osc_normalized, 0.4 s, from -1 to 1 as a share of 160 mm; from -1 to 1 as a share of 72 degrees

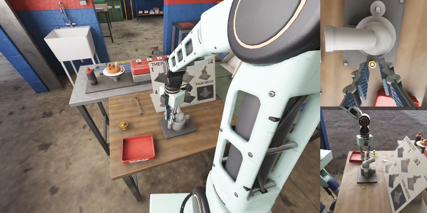R 420 76 958, 0 0 -100, -80 -59 0, 21. Base. Camera 1 134 1460, 71 -1 -71, -2 -100 0

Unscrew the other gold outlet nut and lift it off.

[0.033, 0.004, -0.001, 0.000, -0.004, -0.709, 0.69, 0.000, 0.000, 0.000]
